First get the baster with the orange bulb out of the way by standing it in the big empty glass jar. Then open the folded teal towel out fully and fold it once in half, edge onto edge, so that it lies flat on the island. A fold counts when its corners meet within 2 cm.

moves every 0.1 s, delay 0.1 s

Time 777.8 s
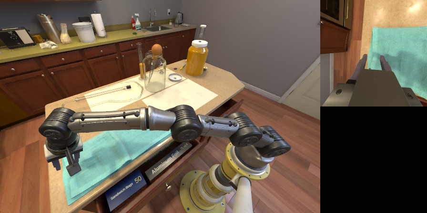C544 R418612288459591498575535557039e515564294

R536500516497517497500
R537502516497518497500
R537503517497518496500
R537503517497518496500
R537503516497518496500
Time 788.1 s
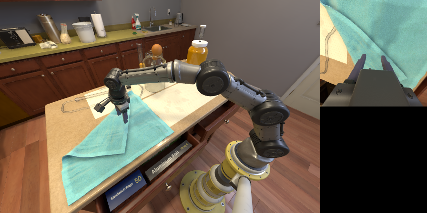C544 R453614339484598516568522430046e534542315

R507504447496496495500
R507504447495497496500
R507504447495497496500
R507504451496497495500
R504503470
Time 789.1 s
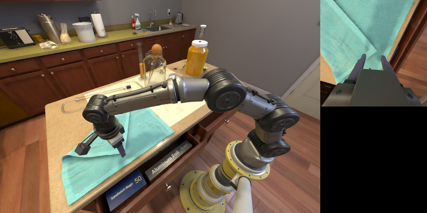C544 R458617301495600505575507435046e533541300

R502521506
R502521504
R500514502
R497506503
R495502505500500500487
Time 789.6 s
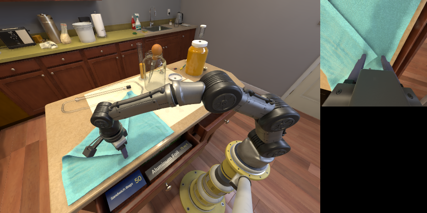C544 R458625303495600505575507435046e532543301

R493500506
R493500506500500500474
R493499506
R493499505
R496500503
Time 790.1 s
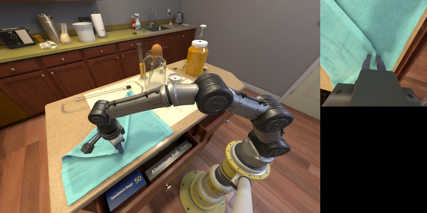C544 R455625306495600505575507435018e529546302

hold
hold
R500499500500500500491
R500500500500500500491
R500500500500500500493
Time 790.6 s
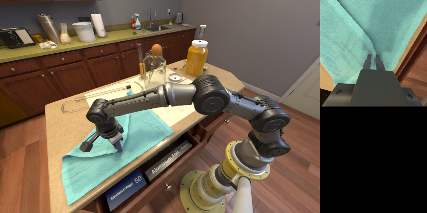C544 R454625307495600505575507435008e528547303

hold
R500500500500500500495
hold
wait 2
R500494500
R500484500
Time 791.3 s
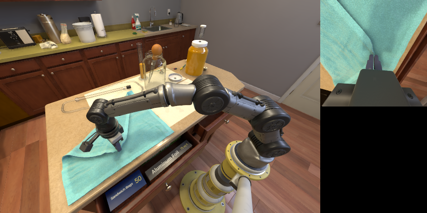C544 R454625307495600504575507435003e528547303

R500482500
hold
hold
hold
R494484502503497506500
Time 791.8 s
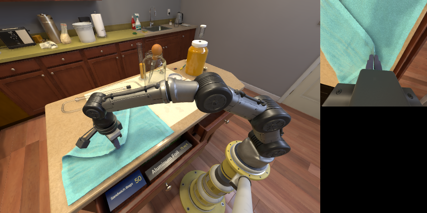C544 R454620307495600504575507435003e529545303

R487468505506494513500
R483462507508493515500
R481463509508494514500
R475463511507494514500
R470464514507494514500
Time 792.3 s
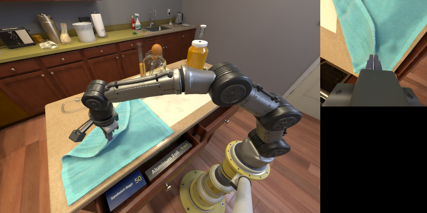C544 R447604310475596514577529444002e536538302

R465467516507494513500
R462471517507494513500
R459477518507495513500
R457481519506495513500
R456488520506494513500
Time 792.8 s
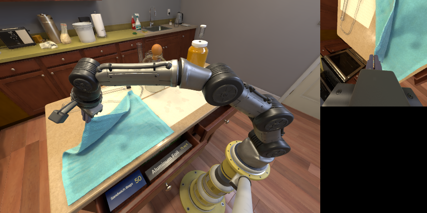C544 R428587319450584521573554457002e531541303

R455492520507494513500
R455499520507494513500
R455504520507494514500e477539510
R457510519507495515500
R460515517507495515500
